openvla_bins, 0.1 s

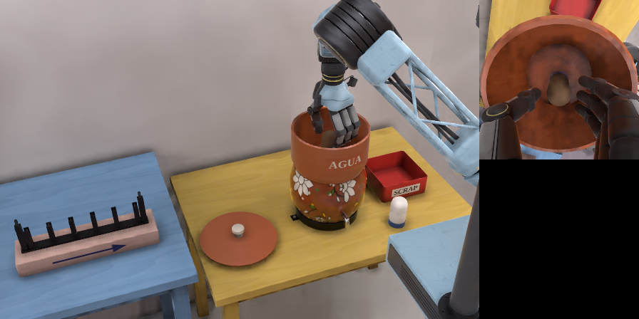R 266 -76 1761, 5 81 58, 63 43 -65, 66, tips 0 -46 176, 30 43 178, 0 44 178, -30 43 178. Camera 1286, -5 -81 -59

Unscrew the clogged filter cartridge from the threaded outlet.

128 130 130 128 128 128 111 128 128 128 128 128 128 128 128 128 128 128 128
